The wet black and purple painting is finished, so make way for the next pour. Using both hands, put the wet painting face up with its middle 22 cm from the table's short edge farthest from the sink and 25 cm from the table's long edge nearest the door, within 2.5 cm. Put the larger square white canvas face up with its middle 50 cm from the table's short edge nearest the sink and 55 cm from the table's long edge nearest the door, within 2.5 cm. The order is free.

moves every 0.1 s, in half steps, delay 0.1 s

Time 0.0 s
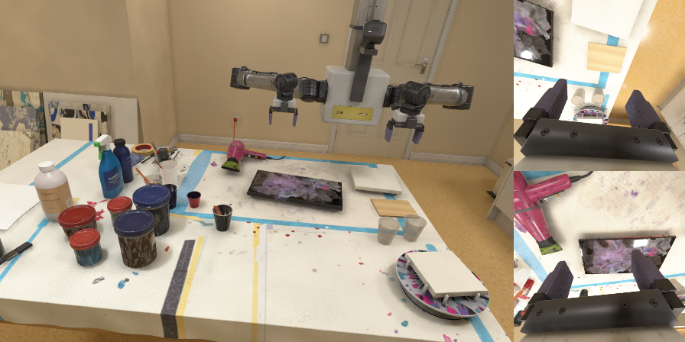C528 R542615583500600500600500492094e492583647 L650607527500600500600500493094e718573571

hold
B500498502
B500493508
B500485517
B500477526
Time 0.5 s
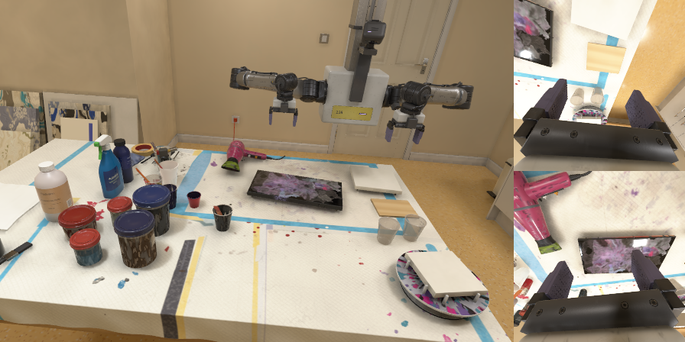C528 R542616581500600500600500494094e491583645 L651607528500600500600500494094e718573572

B499469533
B498462541
B497455548
B495449554
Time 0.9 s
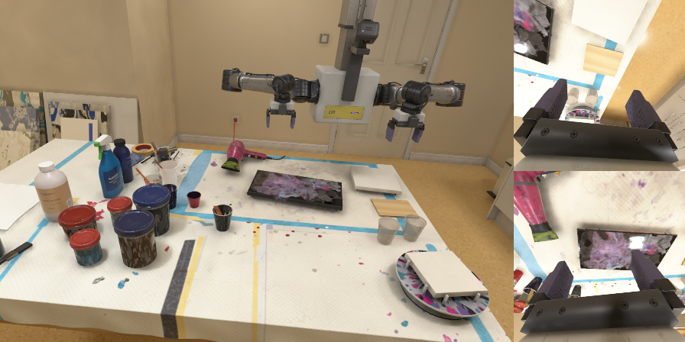C528 R538616573500600500600500504094e483583633 L652607531500600500600500505094e715573580

B492444559
B489439565
B486435568
B481433571
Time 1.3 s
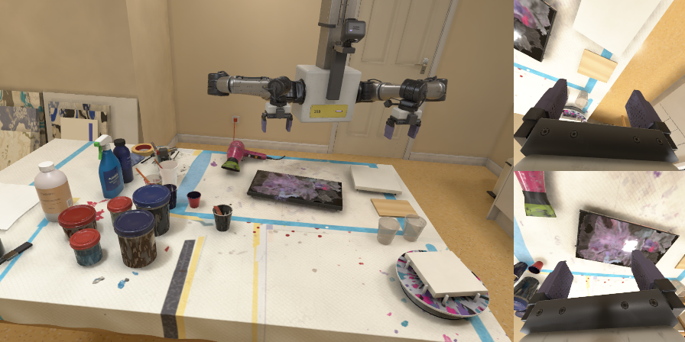C528 R533616560500600500598500522094e469583610 L653607539500600500597500523094e707573598

B477432573
B473432573
B469434573
B467437572
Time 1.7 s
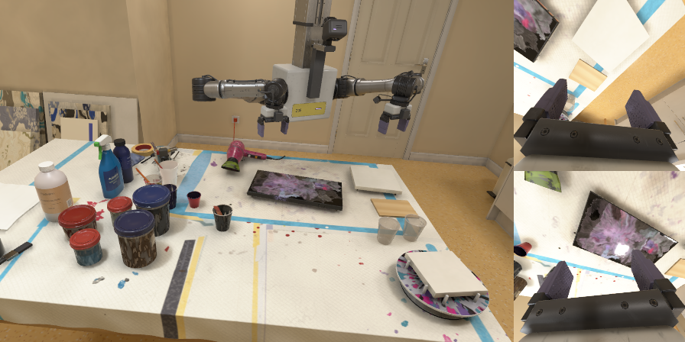C528 R529615550500600500591500542094e456583584 L651607556500600500590500543094e691573624

B465441570
B464446567
B464452562
B465459557
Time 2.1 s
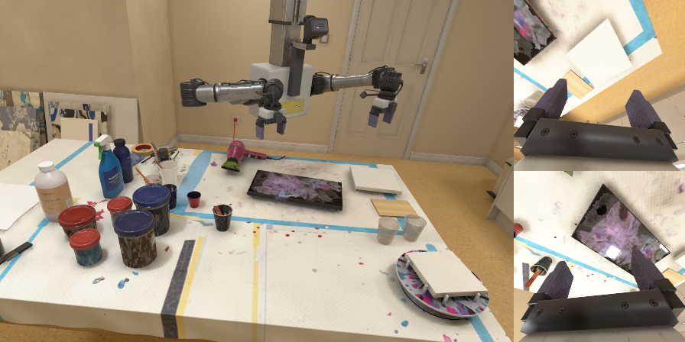C528 R527616547500600500580500560094e448583564 L645607576500600500580500560094e670573651

B467465552
B471471545
B475476538
B480482530
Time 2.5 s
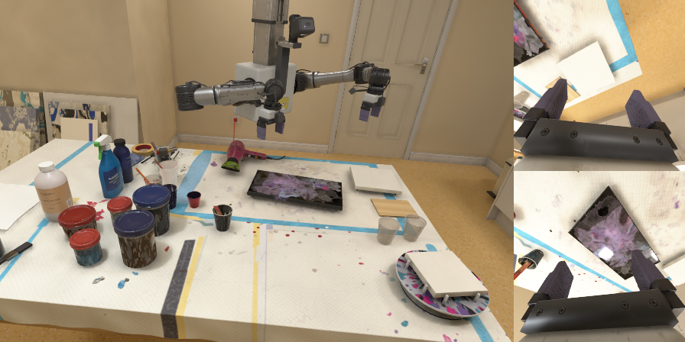C528 R527616547500600500570500571094e447583552 L640607594500600500570500571094e652573673

B485488521
B491493513
hold
hold
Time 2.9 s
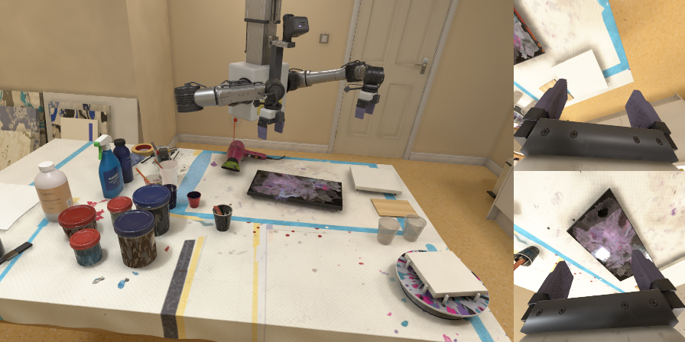C528 R527616549500600500566500575094e447583548 L637607602500600500566500575094e644573682

hold
hold
hold
hold
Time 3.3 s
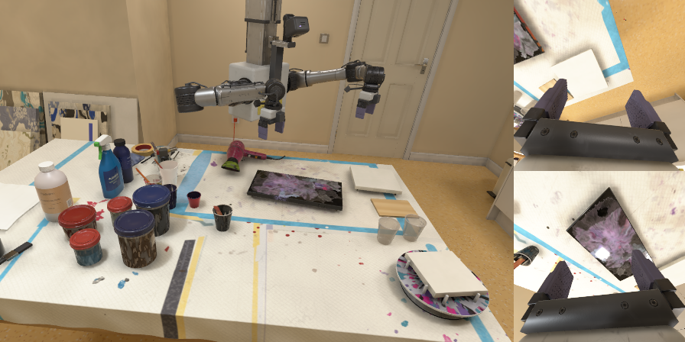C528 R528615548500600500566500575094e447583548 L638607601500600500566500575094e644573682

hold
R502500499 L497500500
R505498491505496496500 L483500491495496504500
R511496481510492490497 L463502478488492507497
R517494466516488485500 L443504466481488512500
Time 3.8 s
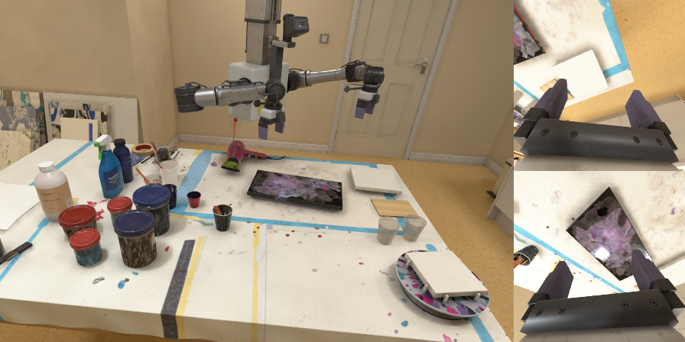C528 R529615547502600502565497576094e447583548 L635607600498600497565503576094e644574681

R522494460521484481495 L428506460477484516495
R524496456522484480500 L421508458474482515500
R524500456522484480500 L421512458473482514500e499512493
R523506454524484482500 L421516458473482514500
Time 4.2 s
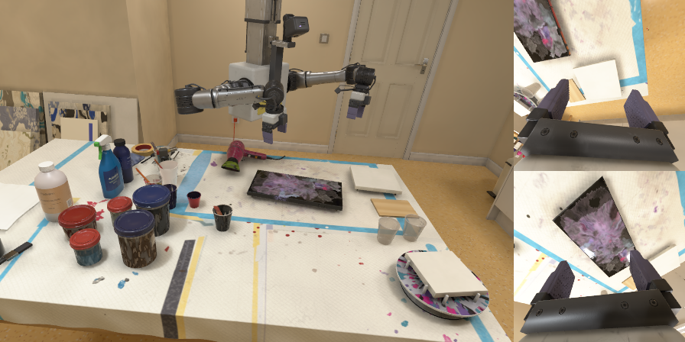C528 R533614539514597518554477581089e448585547 L620608592490597480554523581089e644577679

R524508453525484483497 L424520461473482514497
R523514454523484484500 L428524463474484513500
R522518457522486486500 L429528464475484510500
R519524460520488487500 L434534468475484510500
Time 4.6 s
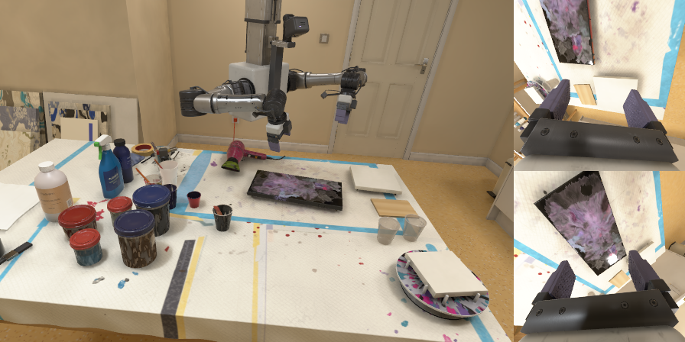C528 R537616530522591535542459581086e452586545 L606612585485591462542540581086e643580677

R518528461520488490500 L439536471476486508500
R517534464518488491500e540506489 L445542475479488506500e494520482
R517538466518490491497e541510488 L448544475481488505497
R514540469517490492500e544514488 L452548477481488505500
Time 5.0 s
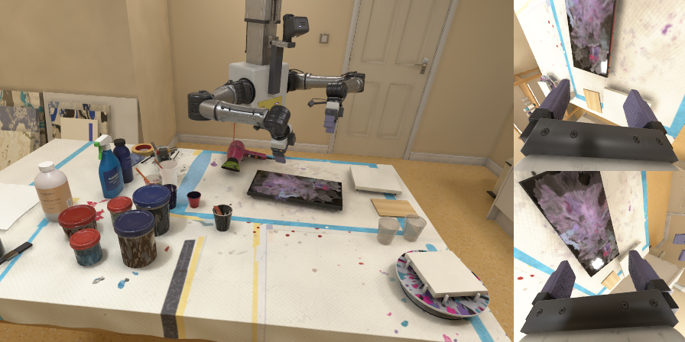C528 R541622521526583550531444577086e460587542 L592620579485583446531556577086e642585673

R513546472515490493496e545516490 L456550479482488504496
R513550475513492495500 L458554482485490504500
R512552476512494496500 L462554484485492504500
R512560476512494496500 L465564484487492503500
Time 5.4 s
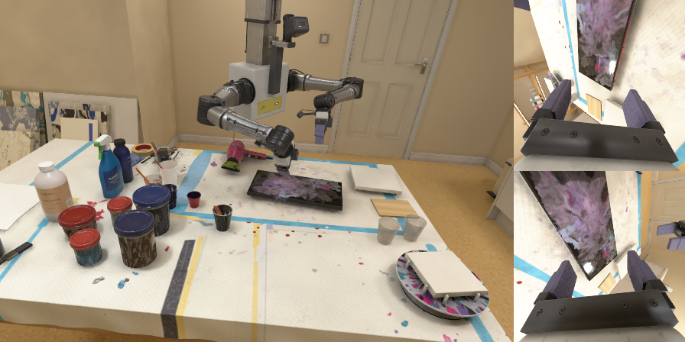C528 R544631515526574561522433571082e470591540 L582630574487575435523566572082e640593668

R511564479512494496500 L469568486487492503500
R509574483510494497500 L470576488488492501500
R508582484509496498500 L474584490491494502500e479576486
R507588487507496499500 L478588492493494501500e481570492
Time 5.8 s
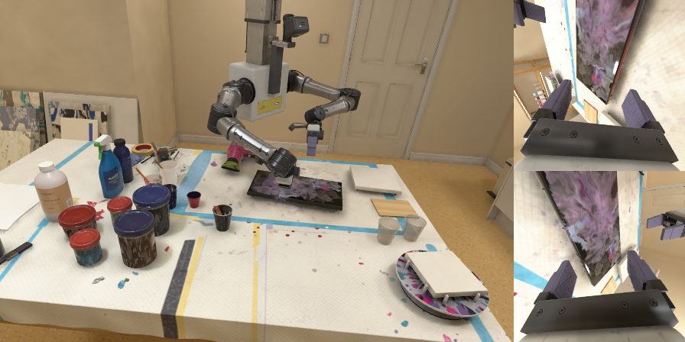C528 R546645510526568569516427566082e480599539 L575645571489568428517573566082e636608664

R506588488504496499497 L484588492493496501497e480572498
R505572494503498498497 L489572496496498501497e483562501
R502548496502500499497 L493550498497498500500e487544503
R502524496 L496526498498498501497e493520501
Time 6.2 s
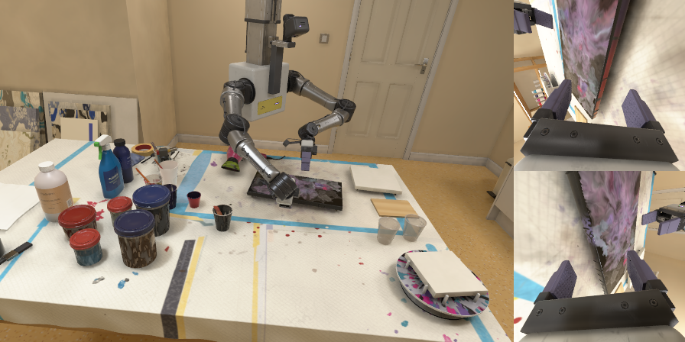C528 R547662508525564573514423563082e492610540 L572662570491565424515576563082e632622663

Le498506501
hold
hold
hold
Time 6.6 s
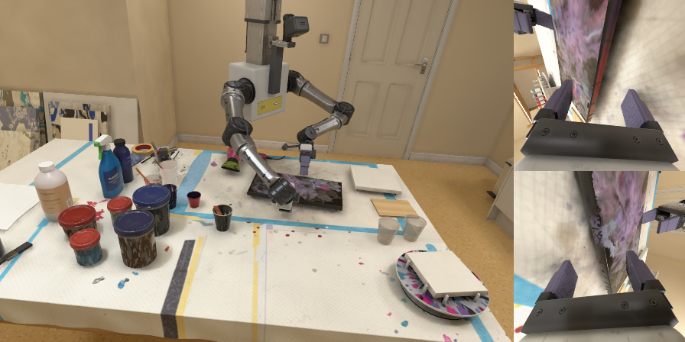C528 R547665508525564573514423563079e494612540 L571666569491564424514577563079e631625663

hold
R503502510 L499502488
R506506523 L497504477
R507508535 L494506467499502498500
R508508539 L494506459
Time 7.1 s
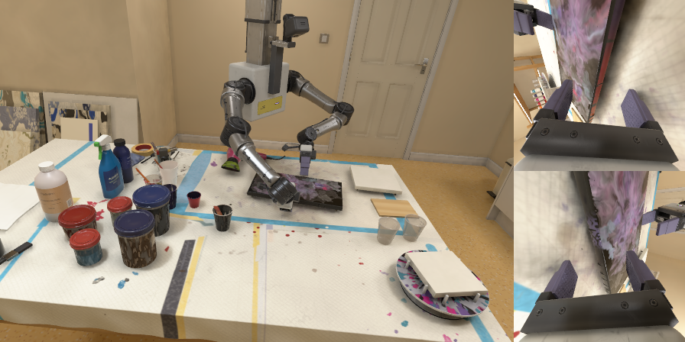C528 R548666510525564573514424563079e491611540 L571666567491564424514577563079e630625662

R508504539 L495506461
R507502535e478488497 L493502465e479492473
R506500531 L494500469
R508500529 L494500469
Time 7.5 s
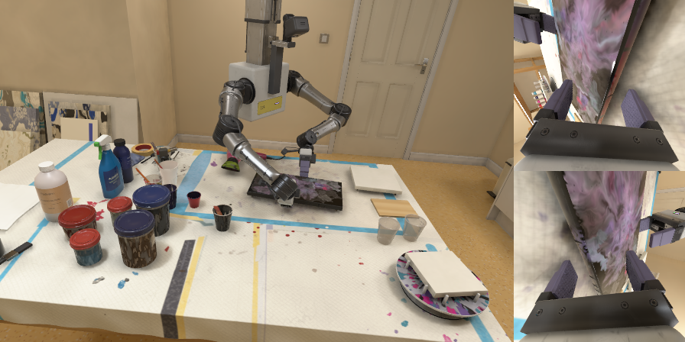C528 R550667518525564573514424563079e484610539 L569667559491564423515577562079e625625656

R507500528 L493500472
R505500526 L494500477
R502500516 L496500485
hold
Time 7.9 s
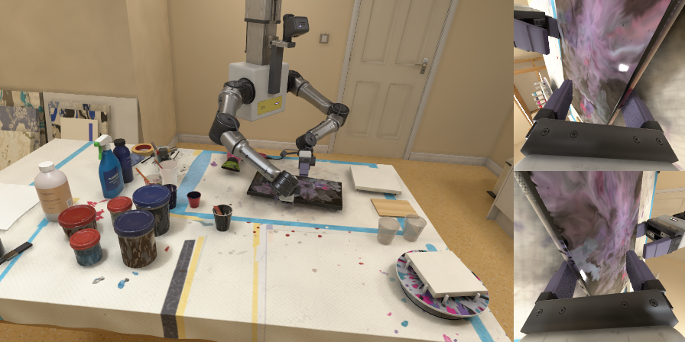C528 R551667524525565572514424563079e481608539 L568667553491564424515577563079e621624653

hold
hold
R501480502 L502478499
R503456500 L502456499e509466495
